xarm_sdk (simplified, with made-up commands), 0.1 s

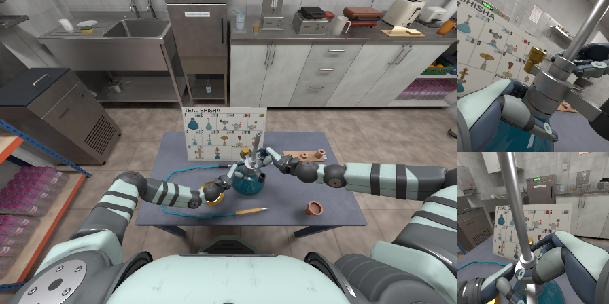R 451 -101 939, 2 82 -57, 100 -3 0, 28, tips 13 11 104, 13 68 105, 5 36 62, -8 34 55. L 452 -97 846, 9 -97 -22, -100 -9 0, 81, tips 13 9 104, 17 -88 105, 3 -88 105, -11 -91 102. Base. Head 0 55. Camera 126 -1 1459, 57 0 -82, 0 -100 0
right.set_servo_cartesian([451.3, -100.5, 939.3, -179.9, -55.1, 88.5])
right.set_gripper_position(298)
right.move_thumb(12.8, 11.0, 104.4)
right.move_index(12.5, 67.6, 105.0)
right.move_middle(5.5, 36.1, 62.1)
right.move_ring(-8.1, 33.9, 55.3)
left.set_servo_cartesian([451.9, -97.4, 846.2, -179.9, -77.1, -85.0])
left.set_gripper_position(850)
left.move_thumb(12.6, 9.0, 103.7)
left.move_index(17.4, -87.7, 104.5)
left.move_middle(3.4, -88.1, 105.1)
left.move_ring(-10.5, -90.6, 101.8)
base.move(0.0, 0.0, 0.0)
head.move(0.2, 54.9)

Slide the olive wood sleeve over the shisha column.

right.set_servo_cartesian([450.7, -114.9, 948.3, -179.8, -54.8, 88.4])
right.set_gripper_position(294)
right.move_thumb(12.7, 11.3, 104.4)
right.move_index(12.5, 67.5, 105.0)
right.move_middle(5.5, 36.1, 62.2)
right.move_ring(-8.1, 33.9, 55.4)
left.set_servo_cartesian([450.6, -81.2, 849.8, -179.9, -77.1, -85.0])
left.move_thumb(12.6, 9.5, 103.3)
left.move_index(17.3, -87.9, 104.5)
left.move_middle(3.4, -87.8, 105.2)
left.move_ring(-10.2, -89.8, 101.9)
base.move(0.0, 0.1, 0.0)
